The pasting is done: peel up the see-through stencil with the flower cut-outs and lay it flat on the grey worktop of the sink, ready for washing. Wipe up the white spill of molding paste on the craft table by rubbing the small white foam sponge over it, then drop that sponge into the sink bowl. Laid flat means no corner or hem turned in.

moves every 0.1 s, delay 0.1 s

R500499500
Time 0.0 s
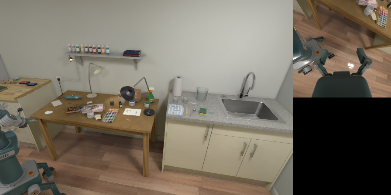C527 R280683497502566575594473522070

B503499501
B511498503
B523495507
B535493510
B544490513
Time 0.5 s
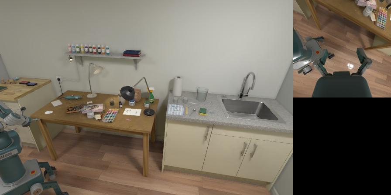C527 R286682503501566575593473523070

B552489515
B558488517
R500499499 B563488519
B565487520
B565487519
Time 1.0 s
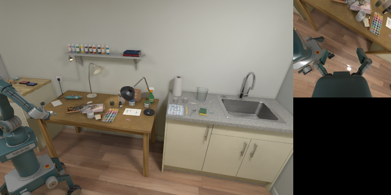C527 R312683526496566575592473529070

B563488518
B560489518
B554489516
B546490514
B536492511
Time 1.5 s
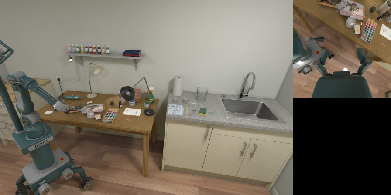C527 R336683550491566574590473535070

B526495508
B515497505
hold
hold
hold
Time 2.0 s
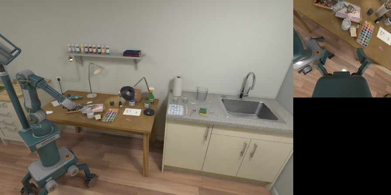C527 R341683556490566574589473537070

hold
hold
hold
R500499500
R501499502
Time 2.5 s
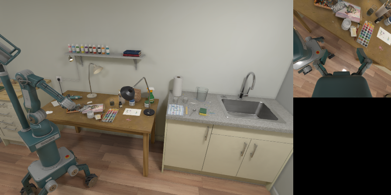C527 R341683556490566574589473536070

R504500505501501501500
R506501507
R508502510501502501500
R510502513501502502500
R511503517502502503500
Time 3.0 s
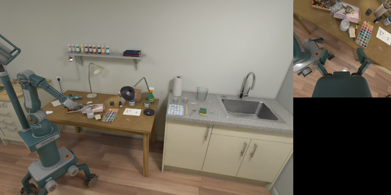C527 R344684561490565575591475534070

R513505520502503503500
R514506524502504504500
R515507528502504504500
R515508531502505505500
R514510534502505506500
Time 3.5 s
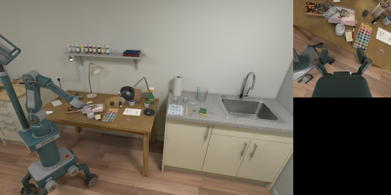C527 R352688576490562578594481527070

R514512538502506507500
R513513543502506507500
R511516547502506508500
R508518550501507509500
R505521553500508510500
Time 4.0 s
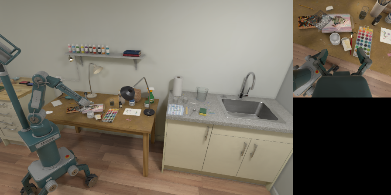C527 R357697600489559580599495516070

R502523555500508511500
R497526557500508512500
R492529559499509513500
R488532560497510512500
R483535560496510511500
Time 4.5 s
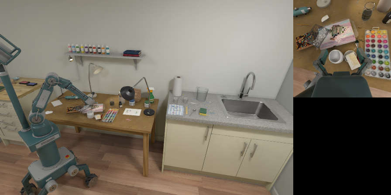C527 R355712631489559580598518501070

R480536559494509509500
R479538558493509506500
R480538556491509500500
R483535553489508493500
R487529547488506488500
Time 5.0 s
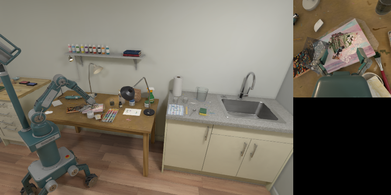C527 R344733662498570572596521482070

R490521541488505484500
R493514536488504481500
R494508531488503480500
R493503527488503480500
R492498525488503481500
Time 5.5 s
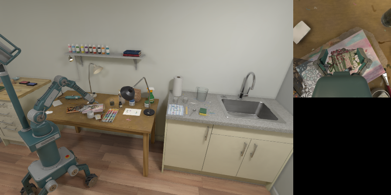C527 R339741680527579555596485475070

R489495523488503481500
R486494519488503482500
R483492517489502483500
R481491514489503485500
R478490511489503486500
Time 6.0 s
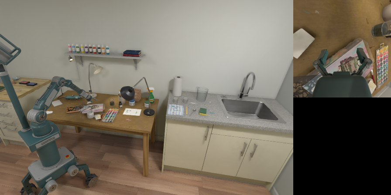C527 R330739691555576536584451477070

R476489508489503487500
R474489506489504488500
R472490504489504489500
R471490503490503490500
R470490501491503491500
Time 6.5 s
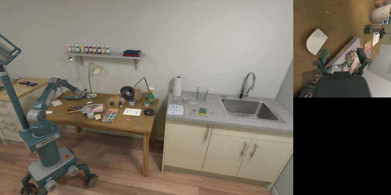C527 R315734694572567518569430484070

R470491499492504492500
R470491498492504493500
R471492497492503494500
R473493496493503495500
R475494495494503495500
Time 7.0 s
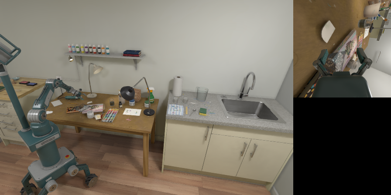C527 R300731693581559504559420491070

R477494495495503496500
R479495495495502497500
R483495496496502497500
R487496496497502498500
R490496496498501499500
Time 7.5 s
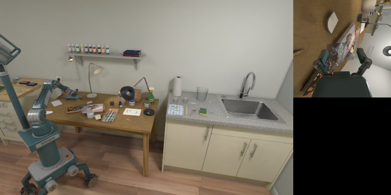C527 R290729691584554497554416496070

R493497497498501499500
hold
hold
hold
hold
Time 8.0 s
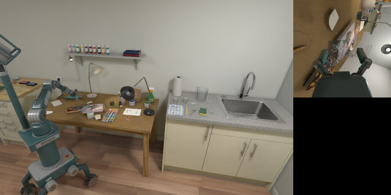C527 R287729690585553495553415497070

hold
R500496498
R500496497
hold
hold
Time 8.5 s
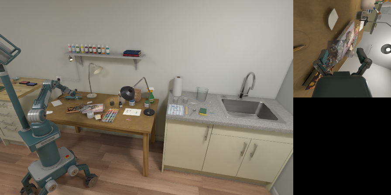C527 R287728690585553495553415497070

R500500498500500500486
R499507495500501498500
R497517491500502496468
R496525488500502494500
R496528487500503493478
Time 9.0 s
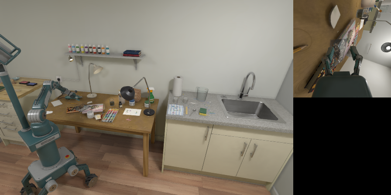C527 R287735687587549493548413496036

R498528487500503494500
R502525488499502495500
R508517492
R513510495
R515504496
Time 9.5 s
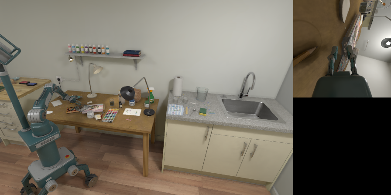C527 R289747683590542490542409495023

R514501496
R513498497
R512498497
R508498498
hold
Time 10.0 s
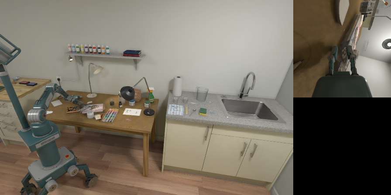C527 R296748682590542490542409495023

hold
R500498499501500500477
hold
R500498498500500500500
hold
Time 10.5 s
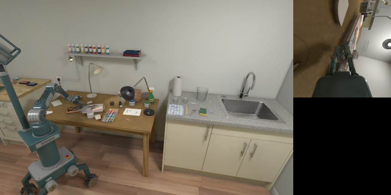C527 R296748682590542490542409495004

hold
hold
hold
hold
R502487499
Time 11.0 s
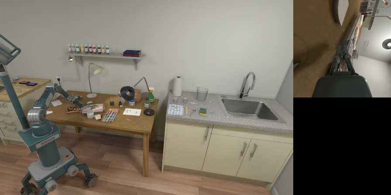C527 R296748682590542490542409495001

R505474498
R508464498
R509459497
R511453497
R515450495500501500500
